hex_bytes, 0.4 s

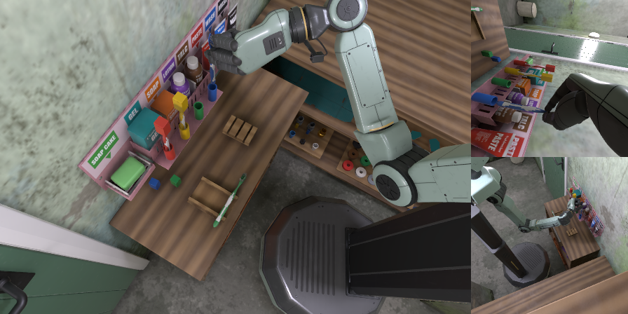R -5 550 457, -77 47 44, -54 -11 -83, 0, tips 19 47 148, 22 68 150, 8 54 76, -14 51 67. Camera 1654, 7 93 37, 100 -7 0

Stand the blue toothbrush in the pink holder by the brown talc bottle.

8127EA83475E83A820FFF800800800800800800800800800800800800
